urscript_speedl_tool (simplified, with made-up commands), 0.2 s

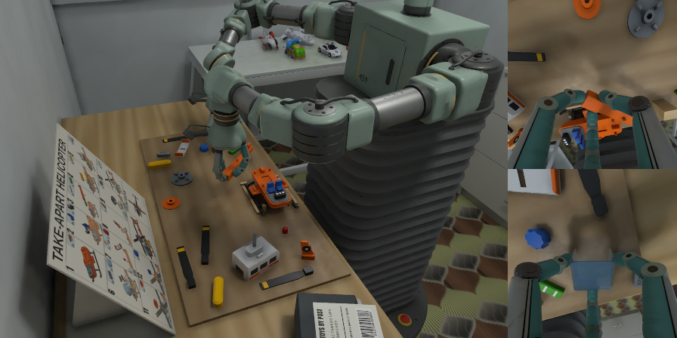R -96 655 1116, 0 100 0, 53 0 85, 64, tips 0 -40 146, 35 20 146, -34 20 147. L -59 587 803, -1 100 0, -59 -1 81, 25, tips 0 20 147, 17 -10 146, -18 -11 147. Base. Camera 686, 1 58 81, 100 -2 0

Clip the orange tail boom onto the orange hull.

right: speedl(in_tool([0.000, 0.000, 0.000, 0.00, 0.00, 0.00]), a=5)
right: rq_move(166)
right: set_thumb([0.000, 0.000, 0.000])
right: set_index([0.000, 0.000, 0.000])
right: set_middle([0.000, 0.000, 0.000])
left: speedl(in_tool([-0.163, -0.019, -0.002, 0.01, 0.00, -1.16]), a=5)
left: rq_move(236)
left: set_thumb([0.000, 0.000, 0.000])
left: set_index([0.000, 0.000, 0.000])
left: set_middle([0.000, 0.000, 0.000])
set_base([0.000, 0.000, 0.00])
